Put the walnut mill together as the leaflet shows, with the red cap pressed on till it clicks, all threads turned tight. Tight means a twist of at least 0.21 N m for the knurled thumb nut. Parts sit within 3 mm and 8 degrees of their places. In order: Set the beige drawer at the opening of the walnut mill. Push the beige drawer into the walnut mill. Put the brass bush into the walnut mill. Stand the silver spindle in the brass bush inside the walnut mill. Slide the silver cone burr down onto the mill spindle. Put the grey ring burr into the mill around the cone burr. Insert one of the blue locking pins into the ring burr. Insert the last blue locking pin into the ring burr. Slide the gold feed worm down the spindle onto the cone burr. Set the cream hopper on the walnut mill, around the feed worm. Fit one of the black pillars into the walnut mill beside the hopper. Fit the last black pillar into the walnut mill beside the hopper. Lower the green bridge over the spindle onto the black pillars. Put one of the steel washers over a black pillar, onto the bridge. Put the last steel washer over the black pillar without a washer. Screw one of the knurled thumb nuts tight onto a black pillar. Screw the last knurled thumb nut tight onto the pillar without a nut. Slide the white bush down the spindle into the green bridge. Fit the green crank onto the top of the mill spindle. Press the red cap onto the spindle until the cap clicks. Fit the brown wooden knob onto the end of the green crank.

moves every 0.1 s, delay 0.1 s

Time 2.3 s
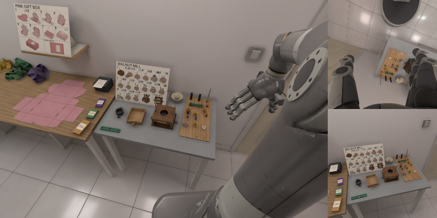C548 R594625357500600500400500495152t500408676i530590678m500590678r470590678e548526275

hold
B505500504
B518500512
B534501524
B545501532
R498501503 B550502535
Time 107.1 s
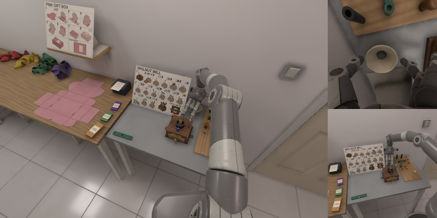C548 R561713444499600499439498421102t500436676i530624657m500562678r470625657e558606353

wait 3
Rt500504500m500496500
Rt500512500m500488500
Rm500488500
Rt500509500m500495500
Rt500495500m500498500
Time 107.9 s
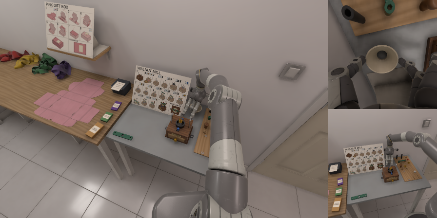C548 R560713444499600499439499421087t500443676i530624657m500554678r470625657e558607353

Rt500498500i500496503m500493500r500497503
Ri500493506m500492500r500493506
Rt500503500i500492506m500492500r500493506
Rt500505500i500492506r500493506
Rt500506500i500492506r500493505
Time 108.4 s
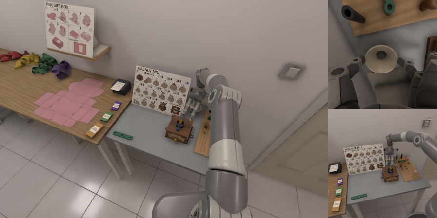C548 R560713444499600499439499421087t500441676i530617663m500551678r470619662e558607353

Ri500493505m500494500
R500498500i500493505
R498488497i500492505m500493499r500495503
R496475494r500494504
R492463488
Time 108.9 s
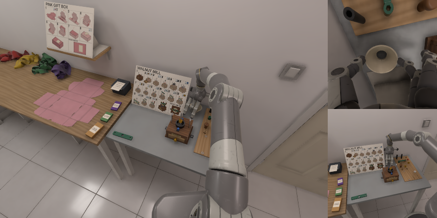C548 R560710443499600499439499421086t500442676i530606670m500551678r470610668e558604352

R488457482t500504500r500495503
R485454479
R484453477
R483455475
R481458472
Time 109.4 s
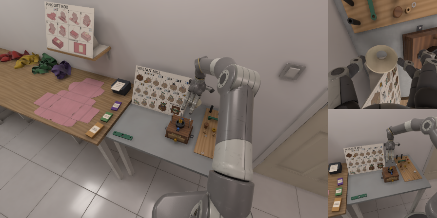C548 R553686433499600500439499421086t500441676i530604672m500551678r470605672e558579344

R478462469
R476464466
R475468463
R474471462
R473472462
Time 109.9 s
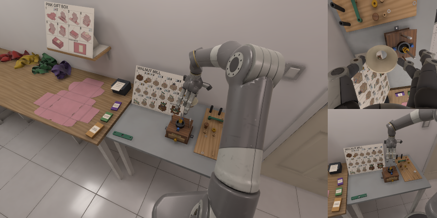C548 R540667415499600500439500421086t500441676i530604672m500551678r470605672e554556329

R473475462
R475492465
R479511470
R487526482
R495531494499500500500
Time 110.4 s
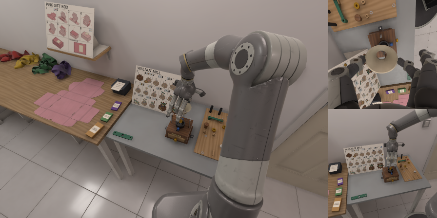C548 R527663397499600500439499421086t500441676i530604672m500551678r470605672e549543315

R499526500
R500518500
R500511499
R500509499
hold
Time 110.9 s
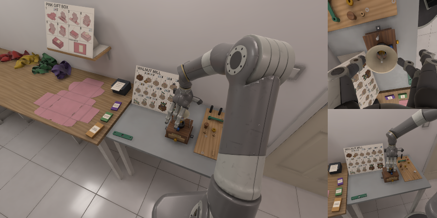C548 R527674396499600499439499421086t500441676i530604672m500551678r470605672e549546320

hold
R500499500
hold
hold
R500504500501500500500
R499510499
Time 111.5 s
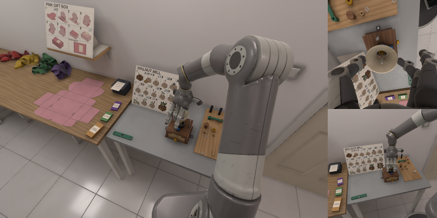C548 R527675396499600499439499421086t500441676i530604672m500551678r470605672e549547320

R499517499
R500521499
R501518499
R500512500
R500509500
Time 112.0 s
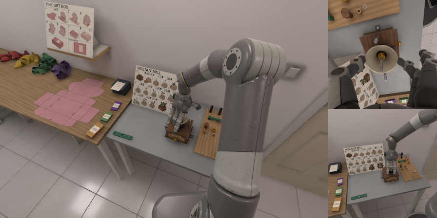C548 R526684396499600500439499421086t500441676i530604672m500551678r470605672e549550324

R500507500
R500504499
hold
hold
hold
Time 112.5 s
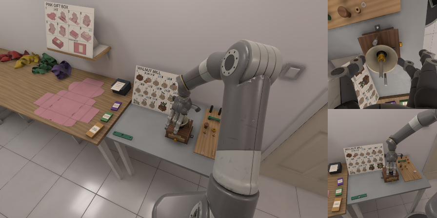C548 R526687396499600500439499421086t500441676i530604672m500551678r470605672e549552326

Rt500503500m500495500
Rt500501500m500498500
Rt500499500m500501500
Rt500498500m500502500
Rt500496500m500503500
Rt500495500m500504500
Rt500495500i500510494m500508500r500510494
Rt500499500i500515490m500506500r500515490
Ri500516489r500514490
Ri500511491r500510492
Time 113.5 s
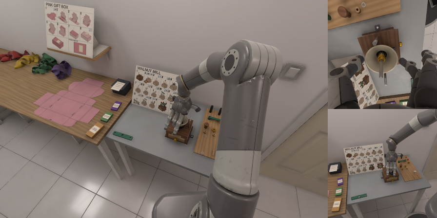C548 R526687396499600500439499421099t500436676i530612667m500559678r470613667e549552326

R501499501i500506494r500507494
R503491505500503500500i500503497
R507483511500507500500i500505496
R514479523500514500500i500505496
R520478534500521501500i500505496r500501499
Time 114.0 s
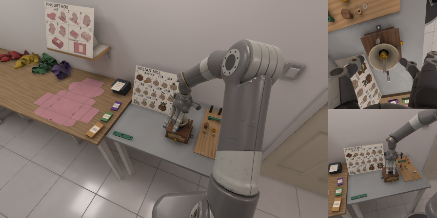C548 R528683398499600500435499424099t500437676i530621661m500560678r470624658e549551325

R525480539500525501500
R530481538500526501500i500501499
R536483534500527501500
R541486529500527500500
R546490525500526500500
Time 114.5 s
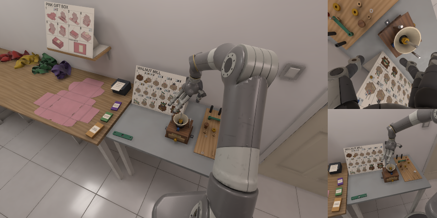C548 R543672417497600500408498461099t500437676i530625657m500560678r470624657e552557330

R548492522500525501500
R549495520500526501500
R548498520500526500500
R547505521500526500500
R544512523500525500500
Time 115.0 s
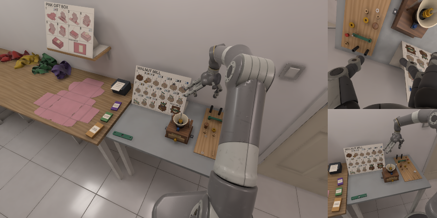C548 R569669430496600501401496511099t500437676i530625657m500560678r470625657e558567337

R539517522500523500500
R531519518501520500500
R520517512501513500500
R510514506501506500500
R503509502
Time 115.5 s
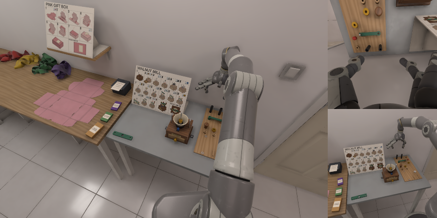C548 R588677439496600501413496549099t500437676i530625657m500560678r470625657e565586346

hold
hold
hold
R500506501t500504500m500496500
R500512500t500512500m500488500
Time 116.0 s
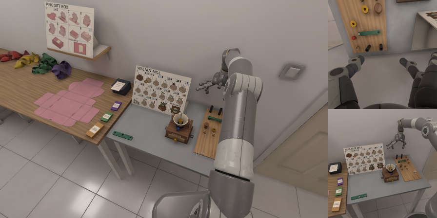C548 R589679440496600502414495550099t500437676i530625657m500560678r470625657e565588346

R500516500m500488500
R500515500t500509500m500488500
R500514500t500505500m500488500
R500514500t500506500m500488500
R500515500t500511500m500488500
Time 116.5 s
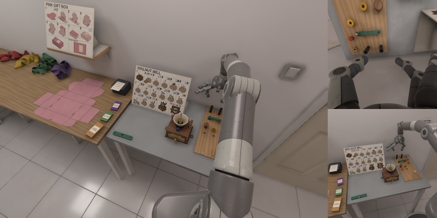C548 R589687440496600502414495550073t500448676i530625657m500545678r470625657e566591347

R500515500t500511500m500488500
R500514500t500512500m500489500
R500515500t500512500m500495500
R500515501t500512500m500496500
R500514500t500503499i500498502m500495499r500498501
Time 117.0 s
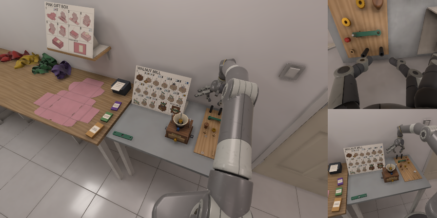C548 R589695440496600502414495550043t500462676i530625657m500529678r470625657e566595348

R499515500t500503500i500499500m500498500r500500499
R500517500t500503499m500498499r500501500
R500518500t500506499i500497502m500495499r500497503
R500515500t500501500i500503497m500499500r500501500
R500508500t500503499i500503497m500496499r500497502
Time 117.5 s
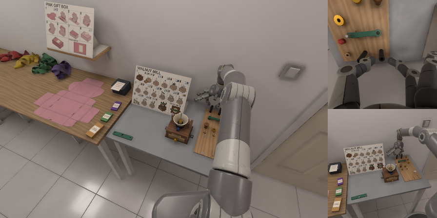C548 R589704440496600502414496550031t500470676i530619662m500525677r470624657e567601349

Rt500500501i500505496m500504501r500502498
R500500500i500505496
R500500500m500504501
Rt500504500i500504496m500497500
Rt500506500
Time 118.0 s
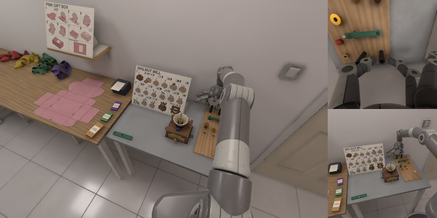C548 R589706440496600502414495550032t500471676i530622659m500526678r470624657e567602350

Rm500496500
Rt500505500m500496500
Rt500505500m500496501
Rt500505500m500496500
Rt500505500m500495500
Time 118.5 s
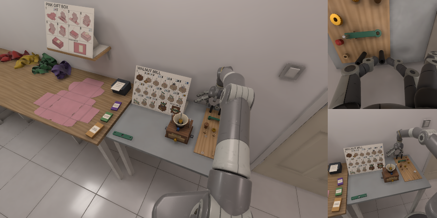C548 R589706440496600502414495550019t500478676i530620661m500521678r470624657e567602350

Rt500505500m500495500
Rt500502499m500497499
Rt500505497i500502498m500491496r500496504
Rt500508496i500497502m500486494r500493506
Rt500509496i500494505m500485494
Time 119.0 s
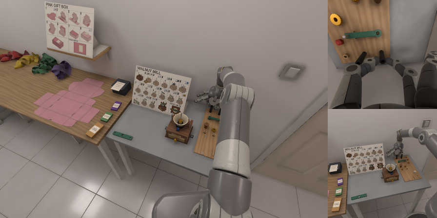C548 R589706440496600502414495550013t500481676i530620661m500518678r470624657e567602350

R500498500t500509497i500493505r500492506
R499487499500502500500i500495503r500492506
R496476496500505500500i500496503r500492506
R487470487500512500500i500494504r500492505
R478470477499519500500i500493504r500492505
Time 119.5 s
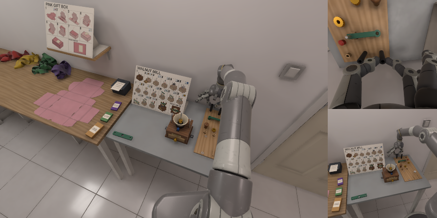C548 R588701440496600503415495553012t500481675i530610669m500517678r470612667e566597349

R473469471499523500500i500498501r500492505
R470469468500525500500i500498501r500492505
R468469466500526500500i500496502r500493504
R467470466499527500500
R468470466498527500500
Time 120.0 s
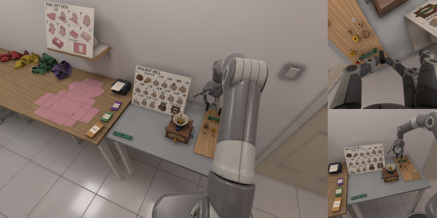C548 R573684425498600505446495584012t500481675i530604672m500517678r470601674e556567337

R468470467499526501500i500497501
R467470467499526501500
R467470466498526500500i500497501r500499500
R467470467498526500500i500496502
R468470467499526500500
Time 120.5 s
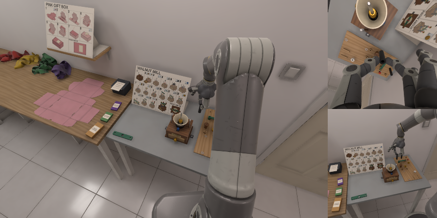C548 R555668406500600505494495600012t500482675i530598675m500517678r470598675e540546320

R472476470499524500500r500497501
R476483475499521500500
R483496484499515500500
R491508492499509500500
R497512497499504501500
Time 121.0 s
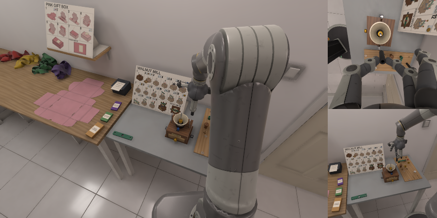C548 R541657392502600505535494594012t500482675i530595676m500517678r470595676e532536305

R500511500499501501500
R500506500
hold
hold
hold
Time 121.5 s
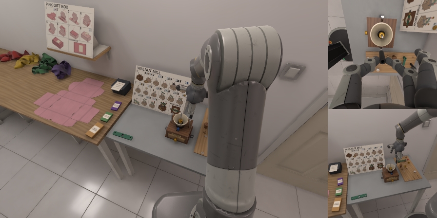C548 R540662391501600504538496592012t500482675i530595676m500517678r470595676e531537307

R500503499501500499500
R499507499502500498500
R499509499502500499500
R500511499
R501515500
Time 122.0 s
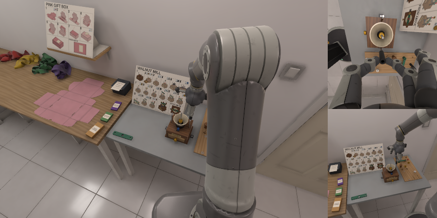C548 R540665391503600506538493592012t500482675i530595676m500517678r470595676e531537307

R500519500
R499526500
R500531500
R501533500
R500529500
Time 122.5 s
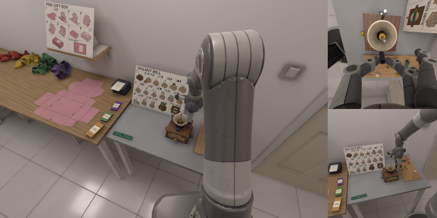C548 R540678391503600506538493592012t500482675i530595676m500517678r470595676e530541314

R500522499
R500514500
R500507500
hold
hold
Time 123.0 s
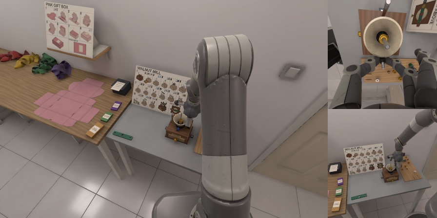C548 R540687390503600506538493592012t500481675i530595676m500517678r470595676e530546320

hold
R500500500t500507498m500489496
R500501500t500502499m500496499
R500500500t500499500m500501500
R500498500t500498500m500502500
R500492500t500497500m500503500
R503486501500498500500t500496500m500504500
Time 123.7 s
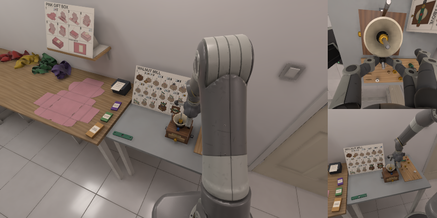C548 R540687390503600506538493592015t500480676i530595676m500519678r470595676e530545320

R517486504500491500500t500492500i500514492m500507500r500514492
R533490508500484500500i500522487r500517491
R545493514499477500500i500523485r500517490
R550496519499473500500i500516489r500515490
R548502524499472500500i500510492r500513490
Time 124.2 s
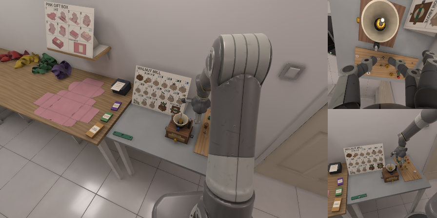C548 R552681394502600507516493599030t500472676i530614666m500526678r470610668e538544319

R545508530500472500500r500511492
R543512533500472500500i500502498
R542513534500472500500i500504497
R542513534500473499500r500501499
R541514535500473499500i500503497
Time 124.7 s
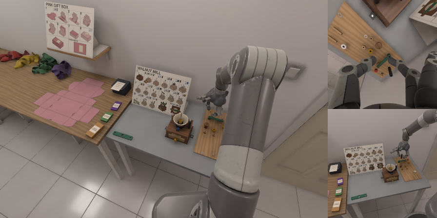C548 R577685410498600505463495593031t500471676i530622659m500526678r470624657e558558330

R539517535500472500500i500501499
R537520535501473500500
R534520532501475500500
R528518528501478499500
R517517520501485499500
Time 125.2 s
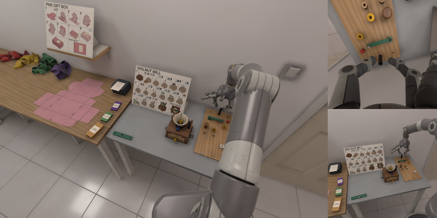C548 R599695428496600502422496562031t500471676i530625657m500526678r470625657e573585341

R509514511501493499500
R504508504
R501502501501499500500
hold
hold
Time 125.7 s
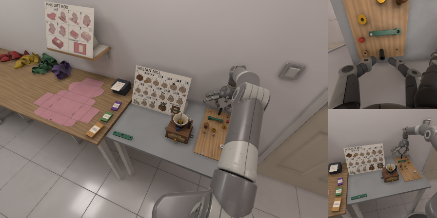C548 R604701434496600502413496550031t500471676i530625657m500526678r470625657e576598345

hold
hold
R500506500
R499512500500501500500
R499513501
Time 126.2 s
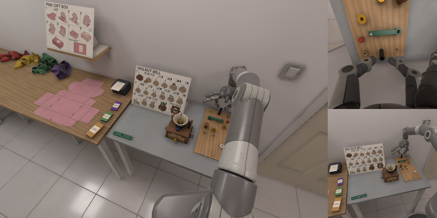C548 R604703434496600502414495550031t500471676i530625657m500526678r470625657e576598345

R500510501
R500506500
hold
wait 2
Rt500504500m500496500
Rt500505500m500495500
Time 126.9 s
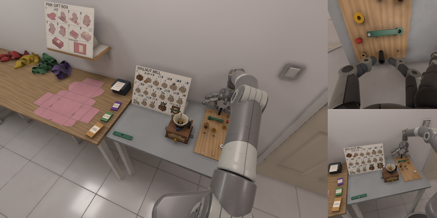C548 R604706434496600502414495551031t500471676i530625657m500526678r470625657e576601346

Rt500505500m500495500
Rt500505500m500495500
Rt500505500m500495500
Rt500505500m500495500
Rt500505500m500495500
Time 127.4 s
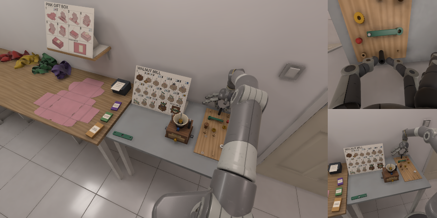C548 R604706434496600502414495551018t500478676i530625657m500520678r470625657e576601346

Rt500501500m500499500
Rt500503499i500498502m500494498r500498502
Rt500506497i500493506m500488495r500493506
R500498499t500509496i500493506m500485493
R499488499500501500500i500492506m500486494r500492506
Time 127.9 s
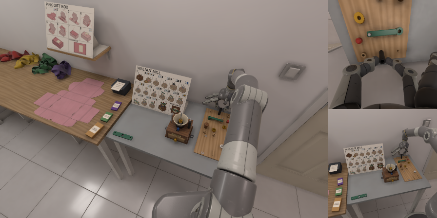C548 R604706434496600502414495551013t500480676i530623659m500517678r470623659e576601346

R495477498500503500500t500510497i500492506m500486495r500492506
R483473494500509500500i500492506r500492506
R470474489500515500500i500492505r500492505
R462476486500518499500i500492505r500492505
R458478485500518500500i500492505m500485494r500492505
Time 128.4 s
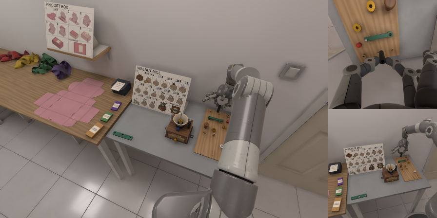C548 R597696431496600503421495562012t500481676i530611668m500517678r470611668e572587343

R457479484499518500500i500492505r500492505
R458479484499519500500i500492504r500492504
R457478485499519501500e469469488
R457478484499518501500
R458479485500518500500i500496502r500496502
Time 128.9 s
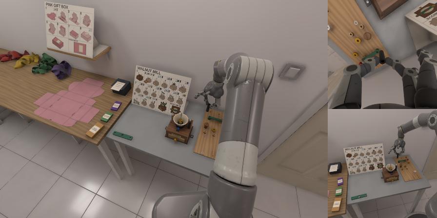C548 R573684423498600504448495586012t500481676i530598675m500517678r470598675e557566336

R458479484500519500500
R457479484499519500500
R457479485499518500500
R457479485499518500500
R458479484499519501500
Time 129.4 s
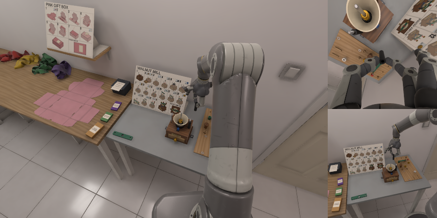C548 R550672415500600505481495598012t500481676i530595677m500517678r470595677e541552327

R458479484499519501500
R458479485500518500500
R457479485500518500500
R459480485499518500500
R466487487499516500500
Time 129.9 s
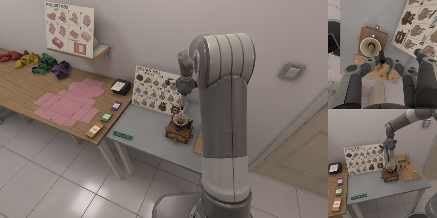C548 R526660407501600505517495598012t500481676i530594677m500517678r470595677e528543317

R473495491500513500500
R483504495500509500500
R492510497499505501500
R498511499
R500509500
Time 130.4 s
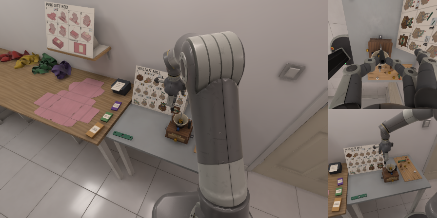C548 R514659402502600504538496592012t500481676i530594677m500517678r470595677e521542313

R500505500
R500502500
hold
hold
R501503499502500499500
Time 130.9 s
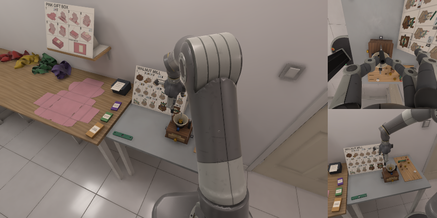C548 R513662402501600504538496592012t500481676i530594677m500517678r470595677e521543315

R501506498503500499500
R500508498
R500511500
R500516501
R500520500
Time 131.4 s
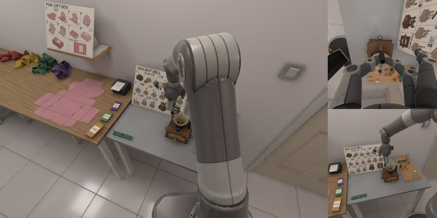C548 R514666402502600506538493592012t500481676i530594677m500517678r470595677e521543315

R500525499
R501531500
R500532500
R500529500
R500522500
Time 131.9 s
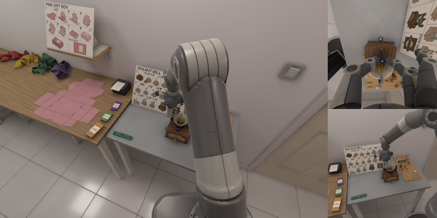C548 R514682402502600506538494592012t500481676i530594677m500517678r470595677e519549321

R500515500
R500507500
hold
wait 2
R500501500t500505498m500493497
Rt500501500m500499500
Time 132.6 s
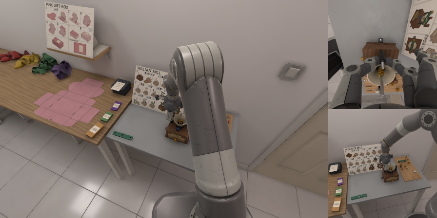C548 R514687402502600506538493592012t500481676i530594677m500517678r470595677e518552325

Rt500498500m500501500
R500499500t500497500m500502500
R500494500t500496500m500503500
R499488500t500494500i500509496m500506500r500509496
R493481502i500517491r500517491
R484476505i500518489r500517490
R473475506499500500500i500514490r500515490
